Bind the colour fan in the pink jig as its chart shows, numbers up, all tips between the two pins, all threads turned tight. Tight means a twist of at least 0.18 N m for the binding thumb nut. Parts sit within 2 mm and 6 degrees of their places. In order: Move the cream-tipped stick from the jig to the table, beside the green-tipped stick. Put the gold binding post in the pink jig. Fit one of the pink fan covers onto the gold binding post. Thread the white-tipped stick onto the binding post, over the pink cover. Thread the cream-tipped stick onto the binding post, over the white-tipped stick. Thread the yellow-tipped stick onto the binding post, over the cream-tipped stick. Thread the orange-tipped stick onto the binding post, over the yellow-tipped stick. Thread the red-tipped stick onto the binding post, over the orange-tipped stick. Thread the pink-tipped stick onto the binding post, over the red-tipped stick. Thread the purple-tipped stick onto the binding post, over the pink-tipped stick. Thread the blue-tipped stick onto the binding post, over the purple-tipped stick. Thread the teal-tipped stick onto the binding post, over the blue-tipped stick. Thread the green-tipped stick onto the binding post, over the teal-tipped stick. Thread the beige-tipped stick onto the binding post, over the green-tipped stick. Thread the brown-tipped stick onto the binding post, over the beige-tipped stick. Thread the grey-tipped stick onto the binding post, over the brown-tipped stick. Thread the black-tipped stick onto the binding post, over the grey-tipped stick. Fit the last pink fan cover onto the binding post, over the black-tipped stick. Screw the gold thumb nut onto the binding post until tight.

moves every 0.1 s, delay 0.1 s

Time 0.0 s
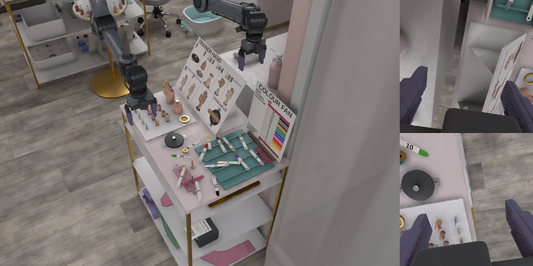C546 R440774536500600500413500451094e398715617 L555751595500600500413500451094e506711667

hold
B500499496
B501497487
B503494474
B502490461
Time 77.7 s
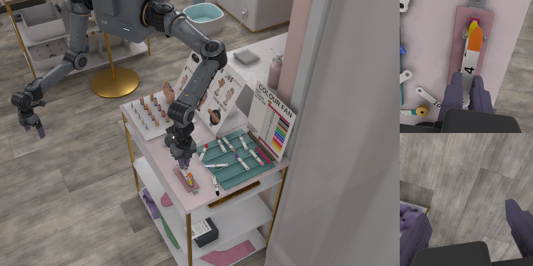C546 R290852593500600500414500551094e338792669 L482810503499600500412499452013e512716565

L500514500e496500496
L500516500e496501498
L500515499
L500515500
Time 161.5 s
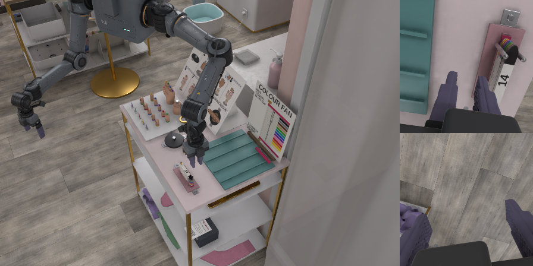C546 R290852593500600500414500551094e338792669 L497811507502600500412501452024e519717570

L549504517500500498500
L549504518499500498500
L549504519499500497500
L549504518500500497500
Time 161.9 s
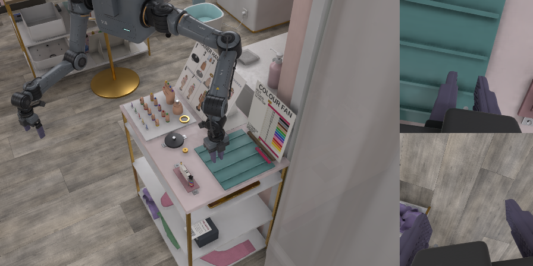C546 R290851593500600500414500551094e338792669 L519813515505600499412504452024e528716581

L549504517500500498500
L549503517499500498500
L550504518499500497500e511500519
L548504518499500497500e509501518
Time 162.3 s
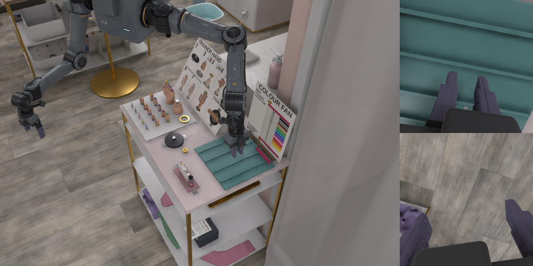C546 R290851593500600500414500551094e338792669 L541814523509600498413507452024e535714590

L546503517e508500515
L543503515500500498500
L535503513
L523502509499500498500
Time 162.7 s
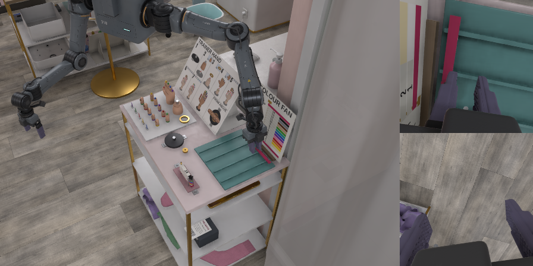C546 R290852593500600500414500551094e338792669 L561816531512599498413510452024e538714596

L511501504
hold
hold
hold
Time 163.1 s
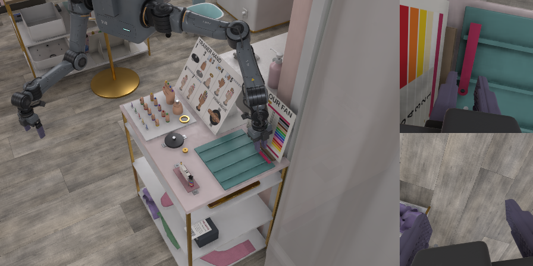C546 R290852593500600500414500551094e338792669 L565816532513599497413510452024e539714598

hold
L503506497
L505512494
L504514495
L503513498
